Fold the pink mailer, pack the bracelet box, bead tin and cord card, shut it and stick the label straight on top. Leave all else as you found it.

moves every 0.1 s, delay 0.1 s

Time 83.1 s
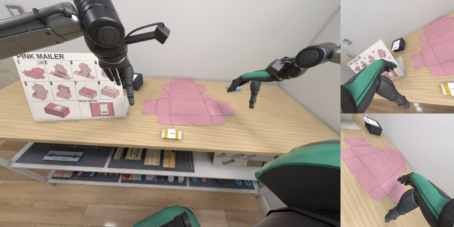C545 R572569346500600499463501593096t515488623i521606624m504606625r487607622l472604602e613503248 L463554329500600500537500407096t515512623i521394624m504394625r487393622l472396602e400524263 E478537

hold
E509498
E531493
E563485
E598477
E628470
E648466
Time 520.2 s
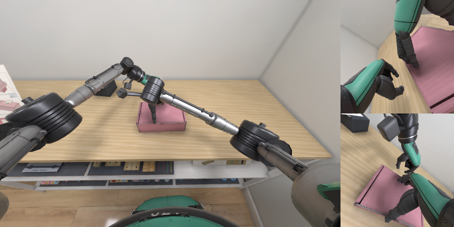C548 R478599341499600498501502600096t515488623i521605624m504608625r487607621l472605602e557576292 L477604375514598514401514500017t515475624i515431626m506457574r490460566l478461560e423553293 E496543

R501494482504496500500m500490502
R502488477507495500500e513500498
R502483477508495501500m500501499
R502480479509496501500m500506499
R501479481507497500500m500506499
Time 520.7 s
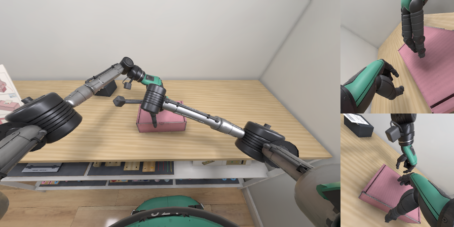C548 R479595333499600508495492600096t515488623i521605624m504600627r487607621l472605602e561577291 L477604375514598514401514500017t515475624i515431626m506457574r490460566l478461560e423553293 E496543

R500475484506498500500m500504499
R500474486504499500500
R501474484502499500500
R501479483501499500500
R501487488
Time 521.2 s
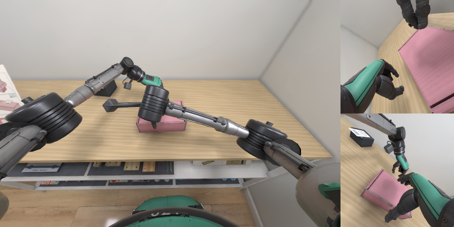C548 R479584325498598517492483598096t515488623i521605624m504606625r487607621l472605602e561575292 L477604375514598514401514500017t515475624i515431626m506457574r490460566l478461560e424553293 E496543

hold
hold
hold
hold
R499509508 L497499493500498499500e483501495
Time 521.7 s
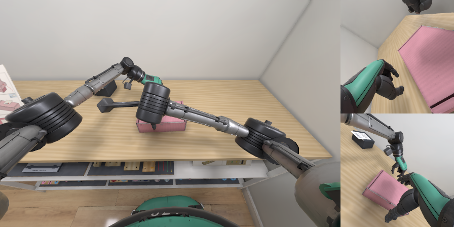C548 R480580322498598518491482598096t515488623i521605624m504606625r487607621l472605602e560574292 L478604375514598514401514500017t515475624i515431626m506457574r490460566l478461560e424553293 E496543

R499518516 L495498485500496499500
R499524520500501499500e508501498 L493499481500495500500
R499523520 L494499482500495500500
R499521520 L496501484500496500500
R500520520 L497502487500497499500
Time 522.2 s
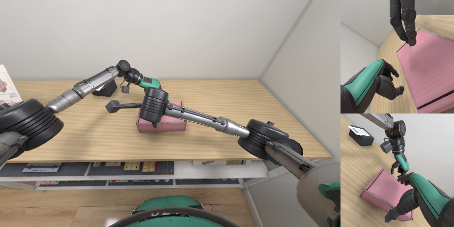C548 R479588329499598518492482598096t515488623i521605624m504606625r487607621l472605602e563575292 L475604369513598515401514494017t515475624i515431626m506457574r490460566l478461560e411554289 E496543

R500517518 L499501492
R500513516500500500500 L499500497499499500500
R499508514
R499504512501500500500
R500501511
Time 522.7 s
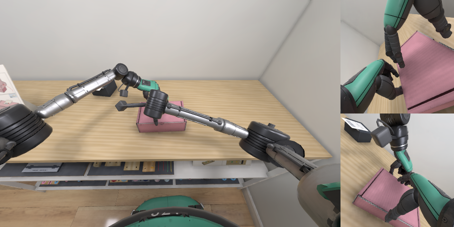C548 R479596338499599517492483598096t515488623i521605624m504606625r487607621l472605602e563576291 L474604366513598515401514491017t515475624i515431626m506457574r490460566l478461560e406555286 E496543

R500499509502500500500
R500499506
hold
hold
hold
